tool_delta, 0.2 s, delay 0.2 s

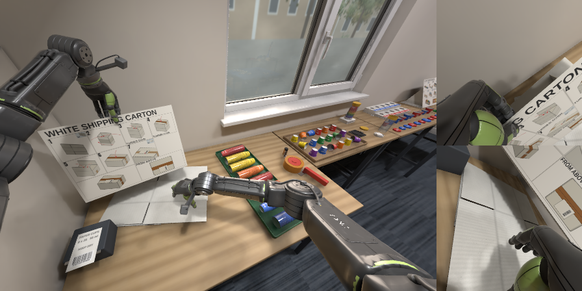R -153 599 367, -6 99 9, -88 -9 46, 95, tips 15 -8 124, 21 102 125, 4 102 125, -12 103 121, -27 98 105. L -378 258 488, 11 96 -26, 37 -28 -89, 0, tips 15 -38 123, 21 -50 125, 4 -50 125, -13 -48 122, -27 -48 109. Base. Head -5 38. Camera 668, 0 62 79, 100 0 0

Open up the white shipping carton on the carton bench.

R577553512502496471501t500499500i500500500m500500500r500500500l499503498 L499500500500500500500t502469484i498525485m500505497r501504498l499499501 E500500
